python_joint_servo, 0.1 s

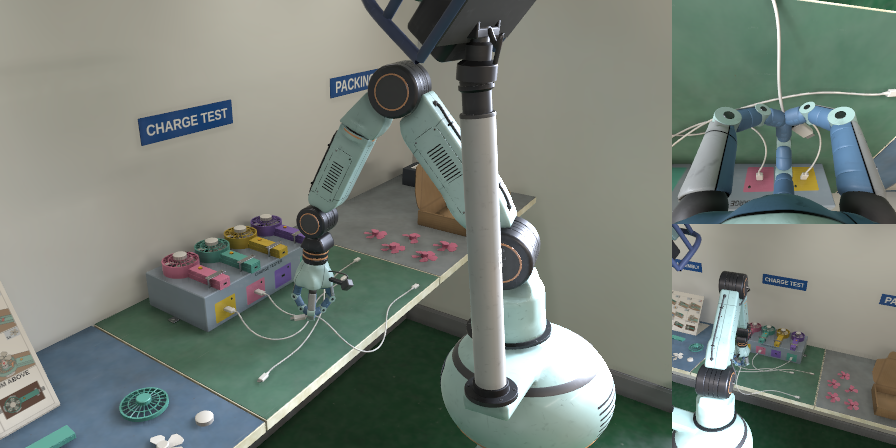R joints -11 24 123 2 21 -56, 390 91 62, 6 5 -100, 42 90 7, 0, tips 0 -6 133, 7 4 134, -5 3 133. Torso joints 268. Base. Camera -369 1011 796, 55 -74 -38, -80 -59 -1
arm.servo_j([-0.194, 0.418, 2.146, 0.034, 0.372, -0.975])
arm.gripper.move(0.000)
arm.move_thumb(0.000, -0.006, 0.133)
arm.move_index(0.007, 0.004, 0.134)
arm.move_middle(-0.005, 0.003, 0.133)
torso.move(0.268)
base.move(0.000, 0.000, 0.000)

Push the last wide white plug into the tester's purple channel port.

arm.servo_j([-0.096, 0.446, 2.085, 0.049, 0.380, -0.877])
arm.gripper.move(0.010)
arm.move_thumb(0.000, 0.009, 0.120)
arm.move_index(-0.014, -0.008, 0.113)
arm.move_middle(0.015, -0.008, 0.113)
